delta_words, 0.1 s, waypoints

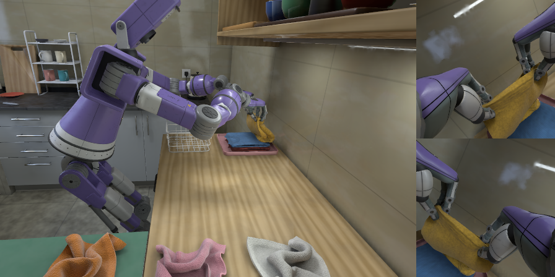R 261 351 1137, 32 91 26, 85 -40 35, 0, tips 15 32 124, 25 45 124, 3 47 125, -13 47 121. L 244 351 1260, 38 91 -16, -91 40 10, 3, tips 17 -31 125, 27 -49 125, 4 -49 126, -13 -47 122. Base. Camera 528, 1 38 92, 100 -4 0

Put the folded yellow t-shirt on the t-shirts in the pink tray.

R left 25 down 20 near 4 tipaway 1 ccw 1 tipright 2t503524491i494490496m501495497r500500500 L left 25 down 20 near 3 tipright 2 close 2t500472490i493513494m501509495r500501500 B500501500
